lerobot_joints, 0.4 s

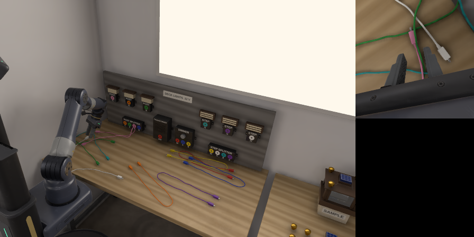R joints -21 55 61 18 86 -145, 496 237 60, -44 16 -89, 33 94 1, 33. Torso joints 425. Base. Camera -563 -925 1037, 78 38 -49, 46 -89 4
{"j1.pos": -20.6, "j2.pos": 54.9, "j3.pos": 61.3, "j4.pos": 17.7, "j5.pos": 85.6, "j6.pos": -145.1, "grip.pos": 30, "t1.pos": 424.5, "forward.pos": 0.0, "left.pos": 0.0, "turn_left.pos": 0.0}

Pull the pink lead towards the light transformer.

{"j1.pos": -10.8, "j2.pos": 60.1, "j3.pos": 51.1, "j4.pos": 22.8, "j5.pos": 85.6, "j6.pos": -129.9, "grip.pos": 22, "t1.pos": 424.6, "forward.pos": 0.0, "left.pos": 0.0, "turn_left.pos": 0.0}
